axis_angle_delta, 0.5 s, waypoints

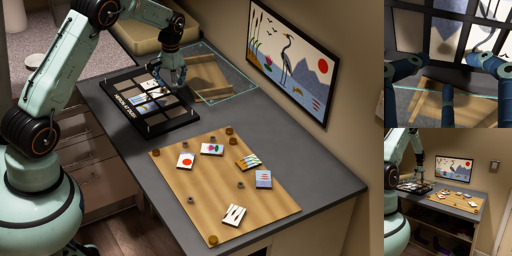R 474 265 77, 0 0 -100, 17 99 0, 55, tips 0 -36 146, 31 18 147, -31 17 146. Base. Camera -23 -1192 1171, 28 71 -64, 93 -37 0

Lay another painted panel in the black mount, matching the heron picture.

position: 5.3 -19.4 0.0; rotation: 0.00 0.00 1.00 18.5; gripper: 5.5; thumb: 0.0 0.0 0.0; index: 0.0 0.0 0.0; middle: 0.0 0.1 0.0
